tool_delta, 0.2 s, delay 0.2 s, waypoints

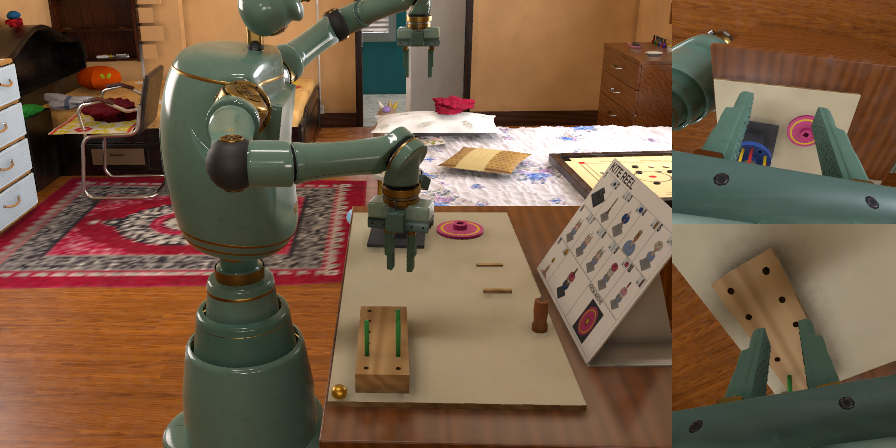R 104 564 1291, 0 100 1, 95 0 -33, 26. L 217 356 2110, 1 100 0, 98 -1 -18, 52. Base. Camera 730, -1 35 94, 100 3 0

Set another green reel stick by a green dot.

R421515513500501500500 L500501501501500500500 B500501500
